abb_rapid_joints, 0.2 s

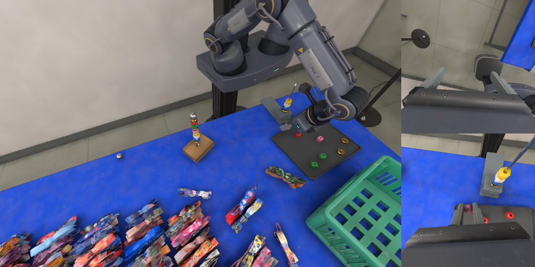R joints -10 55 -14 72 -9 85 3, 477 -194 66, -50 -5 -87, -8 100 0, 21. L joints 11 7 -3 79 -19 89 -14, 406 400 323, 0 0 -100, 0 -100 0, 110. Torso joints 537. Base. Camera 698 -641 607, -54 25 -80, 51 86 -8
T_ROB_R: MoveAbsJ [-10.3,54.6,-13.6,72.1,-9.2,85.1,3.2], vmax, fine, tool0;
T_ROB_R: g_MoveTo 20.5;
T_ROB_L: MoveAbsJ [10.6,7.1,-2.8,78.6,-19.1,89.5,-14.1], vmax, fine, tool0;
T_ROB_L: g_MoveTo 110.0;
Set_torso [536.6];
Set_base [0.0,0.0,0.0];

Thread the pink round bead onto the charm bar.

T_ROB_R: MoveAbsJ [-13.1,52.0,-12.7,72.8,-13.4,88.1,-2.2], vmax, fine, tool0;
T_ROB_R: g_MoveTo 16.6;
Set_base [-0.1,-0.2,0.0];
